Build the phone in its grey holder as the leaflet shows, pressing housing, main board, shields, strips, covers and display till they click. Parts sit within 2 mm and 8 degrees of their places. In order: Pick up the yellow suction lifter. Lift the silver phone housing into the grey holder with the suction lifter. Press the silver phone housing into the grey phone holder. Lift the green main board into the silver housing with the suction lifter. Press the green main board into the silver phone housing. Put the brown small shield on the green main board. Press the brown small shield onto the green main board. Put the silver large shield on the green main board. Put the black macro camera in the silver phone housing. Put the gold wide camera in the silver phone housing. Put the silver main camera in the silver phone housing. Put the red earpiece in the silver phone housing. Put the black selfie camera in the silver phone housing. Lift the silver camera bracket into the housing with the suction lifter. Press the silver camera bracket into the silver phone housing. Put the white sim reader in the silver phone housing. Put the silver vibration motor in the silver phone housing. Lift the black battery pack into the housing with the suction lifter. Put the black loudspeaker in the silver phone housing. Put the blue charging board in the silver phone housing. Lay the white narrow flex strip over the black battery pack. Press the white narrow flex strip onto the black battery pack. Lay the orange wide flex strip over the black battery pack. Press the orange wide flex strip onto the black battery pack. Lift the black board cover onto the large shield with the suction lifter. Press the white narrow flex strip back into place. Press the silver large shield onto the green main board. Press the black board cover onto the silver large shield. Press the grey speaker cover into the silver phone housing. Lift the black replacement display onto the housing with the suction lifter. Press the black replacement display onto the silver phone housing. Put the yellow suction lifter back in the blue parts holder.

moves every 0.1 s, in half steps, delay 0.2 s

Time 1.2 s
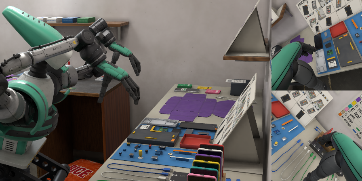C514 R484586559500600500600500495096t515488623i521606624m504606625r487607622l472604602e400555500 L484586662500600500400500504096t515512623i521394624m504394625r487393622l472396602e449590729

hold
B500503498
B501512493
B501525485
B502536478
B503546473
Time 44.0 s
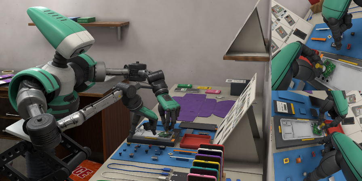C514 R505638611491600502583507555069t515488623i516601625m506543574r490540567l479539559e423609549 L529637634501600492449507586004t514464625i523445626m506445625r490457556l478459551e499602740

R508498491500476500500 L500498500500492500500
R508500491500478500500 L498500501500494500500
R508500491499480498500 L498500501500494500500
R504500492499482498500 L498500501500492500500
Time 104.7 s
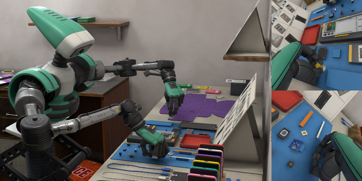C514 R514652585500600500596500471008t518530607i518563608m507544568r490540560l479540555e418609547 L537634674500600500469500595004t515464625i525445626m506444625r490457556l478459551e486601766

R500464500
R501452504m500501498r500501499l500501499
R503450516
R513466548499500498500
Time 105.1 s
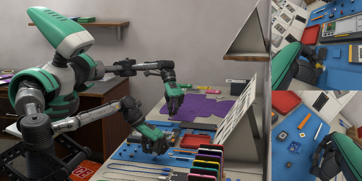C514 R514646585501600500596499471008t518530607i518563608m507544565r490541558l479540553e419607546 L537634674500600500469500595004t515464625i525445626m506444625r490457556l478459551e486601766

R526484582499502496500
R532496599497502497500
R531498603497500497500e582506545
R530500606499500496500e579502550
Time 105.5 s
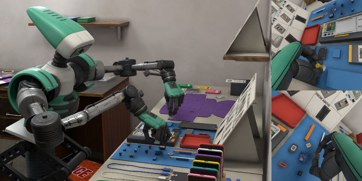C514 R518641598502600500595498470008t518530607i518562608m507545564r490542558l478541553e426608550 L537634674500600500469500595004t515464625i525445626m506444625r490457556l478459551e486601766

R531500603498502494500e575504558
R530502602e571506563
R528506594499500496500e562506562
R518524562e536512541
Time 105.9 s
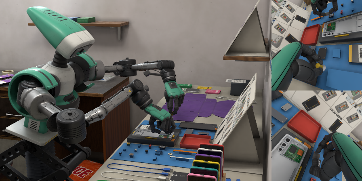C514 R526641623505600498595494470008t518530607i518562608m507545564r490542558l478541553e447609565 L537634674500600500469500595004t515464625i525445626m506444625r490457556l478459551e486601766

R506538525e509516516
R499528504
R498510501
hold
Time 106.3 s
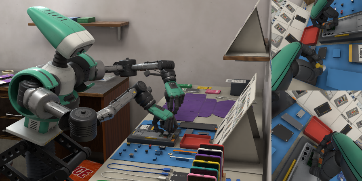C514 R528647631506600498595493470008t518530607i518562608m507545564r490542558l478541553e452612570 L537634674500600500469500595004t515464625i525445626m506444625r490457556l478459551e486601766

hold
R500500500503498497500
hold
R499502498504498499500
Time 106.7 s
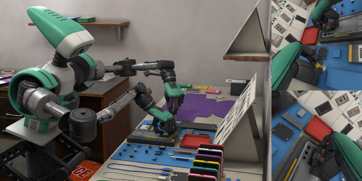C514 R528647631507600498595493470008t518530607i518562608m507545564r490542558l478541553e452612570 L537634674500600500469500595004t515464625i525445626m506444625r490457556l478459551e486601766

R500504500
R500504500502500499500
hold
hold
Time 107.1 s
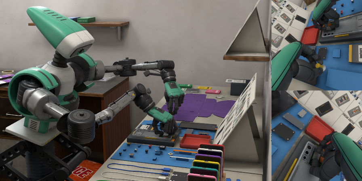C514 R528648632508600500595493471008t518530607i518562608m507545564r490542558l478541553e451613569 L537634674500600500469500595004t515464625i525445626m506444625r490457556l478459551e486601766

hold
hold
R497500499
hold
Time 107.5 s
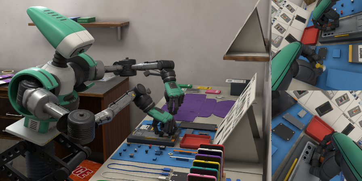C514 R528648631508600501595492471008t518530607i518562608m507545564r490542558l478541553e450613569 L537634674500600500469500595004t515464625i525445626m506444625r490457556l478459551e486601766

hold
R500500500
Ri500496498
Rt500501499i500499499
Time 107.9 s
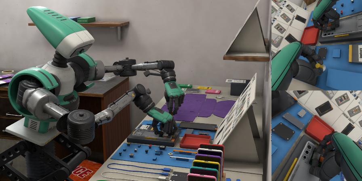C514 R528648631508600501595493471008t518530607i518563608m507545564r490542558l478541553e450613569 L537634674500600500469500595004t515464625i525445626m506444625r490457556l478459551e486601766

Rt500499500i500501500
Rt500498500
Rt500497500i500502500
Rt499496500i499505500m500499503r500500502l500500502
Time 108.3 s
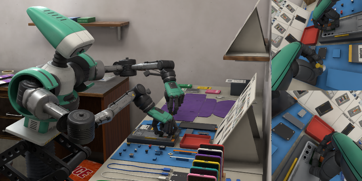C514 R528648631508600501595493471009t518529607i518563608m507545564r490542558l478541553e450613569 L537634674500600500469500595004t515464625i525445626m506444625r490457556l478459551e486601766

Rt499496501
Rt500498500
Rt500499500r500499501l500499501
hold
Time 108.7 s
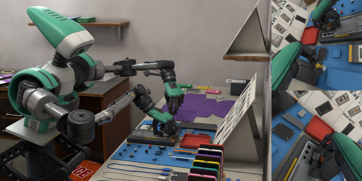C514 R528648631508600501595493471015t518525606i517568608m507544567r490541560l478540555e450613569 L537634674500600500469500595004t515464625i525445626m506444625r490457556l478459551e486601766

hold
R500494500
R501490502
R508492499499500503500t500501500m500500502r500500502l501500501
R515496495500500506500m500500504l501500502
R518498492499500509500m500500505r500499503
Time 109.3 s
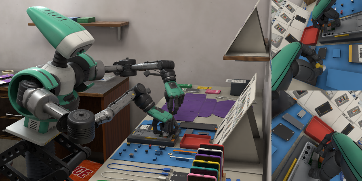C514 R528647631508600501595493471015t518525606i517568608m507544567r490541560l478540555e451612569 L537634674500600500469500595004t515464625i525445626m506444625r490457556l478459551e486601766

R518500492498500507500m500500504r500500502l500500502
R513502496499500504500m500500503r500500502l500500502
R506506498r500500502
R500508500
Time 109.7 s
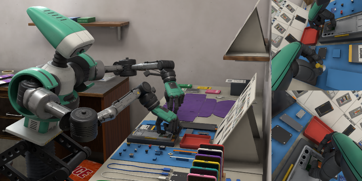C514 R532647630502600500596498471014t518526606i517568608m507544573r491540564l479540558e453611572 L537634674500600500469500595004t515464625i525445626m506444625r490457556l478459551e486601766

R500508500r500500502l500499501
R500506500
hold
hold
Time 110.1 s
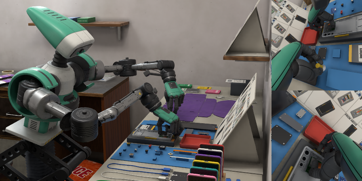C514 R532648630502600500596498471014t517526606i517568608m507544574r491540566l479539559e453612572 L537634674500600500469500595004t515464625i525445626m506444625r490457556l478459551e486601766

R500506500t499500501
R500508500
Rt500499501
R499508498
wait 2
R499494498t501504501i501494500m500500501
R499480498
R497468497499494498500t500504500
